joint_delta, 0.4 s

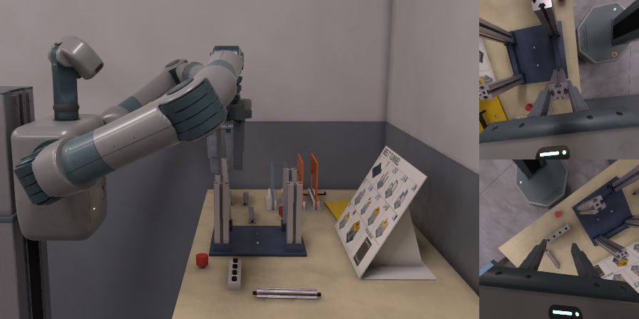R joints 116 30 -81 111 -61 101 -51, 474 -97 277, 0 0 -100, 68 73 0, 64. L joints 133 55 -111 130 115 -82 -20, 444 246 202, 7 -7 -99, -100 0 -7, 40. Torso joints 552. Base. Camera 519 -1511 580, -1 98 -20, 100 1 0

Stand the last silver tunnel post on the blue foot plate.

R500500500501500500500500 L496507500505495506500490 B500500500
